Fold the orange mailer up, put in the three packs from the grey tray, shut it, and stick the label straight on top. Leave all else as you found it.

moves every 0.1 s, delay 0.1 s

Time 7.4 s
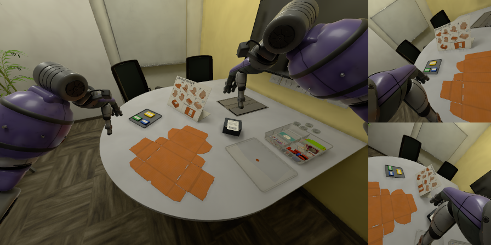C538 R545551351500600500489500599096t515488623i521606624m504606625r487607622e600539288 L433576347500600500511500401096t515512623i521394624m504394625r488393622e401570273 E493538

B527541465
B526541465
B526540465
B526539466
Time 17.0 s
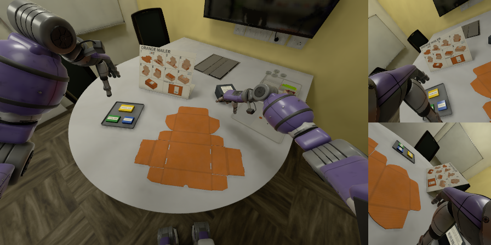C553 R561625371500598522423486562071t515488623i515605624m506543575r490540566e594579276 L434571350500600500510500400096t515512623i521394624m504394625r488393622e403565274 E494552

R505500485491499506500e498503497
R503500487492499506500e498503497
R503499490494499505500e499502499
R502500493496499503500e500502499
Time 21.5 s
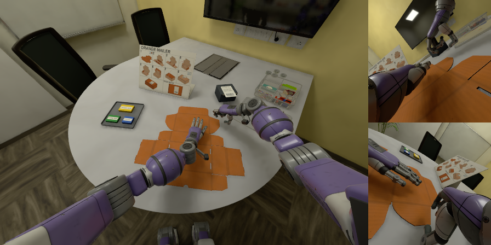C553 R556646367490599509423486563027t516518606i516576608m506543574r490540566e582586278 L519659346510591539476541412030t555396574i527356596m504346602r483355597e452600261 E494552

L499500500500500500500
R500507500 L500508501
R498519501 L500520501
R497524501 L499527500
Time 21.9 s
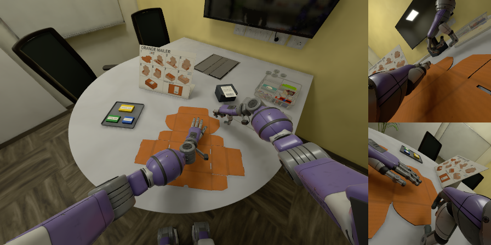C553 R556650367490599509423486563027t516518606i516576608m506543574r490540566e580586279 L519662346510591540476541412030t555396574i527357597m504346602r483355597e454600261 E494552

R497519501 L500525499
R499512501 L500519500e511496506
R500511500 L500518500e510493510
R500510500 L499516500m501499499e509494508
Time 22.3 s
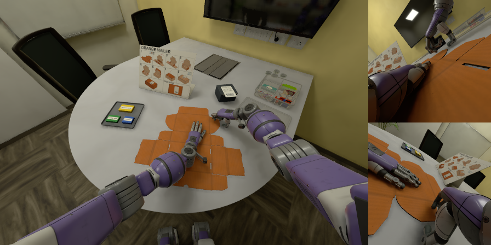C553 R555655367490599509423486563027t516518606i516576608m506543574r490540566e577586282 L520670346511591541477542412032t555396574i527355595m503344600r482354596e459600262 E494552

Lt499500501e507497503
L498512499i501503504m501501501r500503503
Lt500501502m501502502r501504504
Lt501502502i501504505r501504505
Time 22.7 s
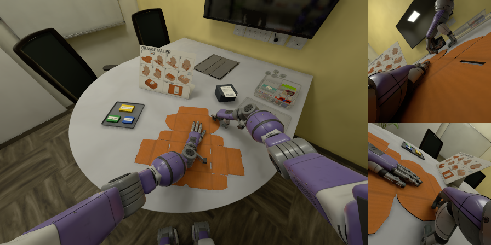C552 R555656368490599509423487563027t516518606i516576608m506543574r490540566e576586283 L520671347512590542478543413031t554395573i526354594m504343598r482353594e460599264 E494552

R498505501 Li501503504m502504504r501503504
R494504503t500499501 L497511500t501502503i501504504m502505506r501504505
R490503504 Lt500501503m501505505r501505506
R489503504 Li501504505r501506507
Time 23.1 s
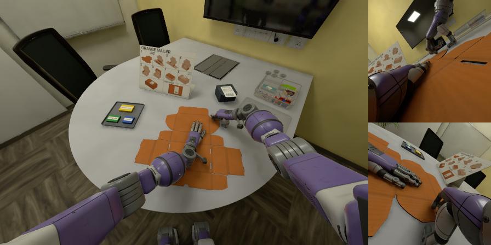C552 R553656368491599509423487563027t515517607i516576608m506543574r490540566e575586284 L520670347513590542478544413031t555396574i526355594m504344599r482353595e460599264 E494552

R490500503 L497511499t501502503i501505506m501505505
R492496502 Lt502502502i501506506m501507508r501506507
R492491502t501500500 Li502505505m501508508
R491488502t502502499 L497511499t502502502i502506506r502506507
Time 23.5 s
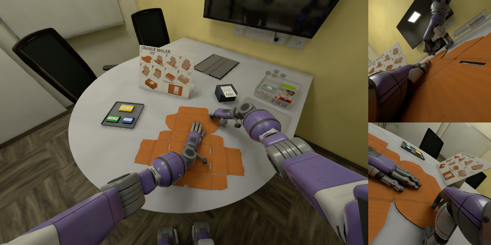C553 R551655369491599509423487563030t514515608i516576608m506543574r490540566e574586283 L520670347512590543478544413030t556396574i526356595m505346600r482354596e460599264 E494552

R490487502t502503498 Lt501502502m501505506r502506507
R490487502t503504498 Li501506506m501507508
R488486502t505504497 Li501506507
R484483503t506505497 Lm500506507
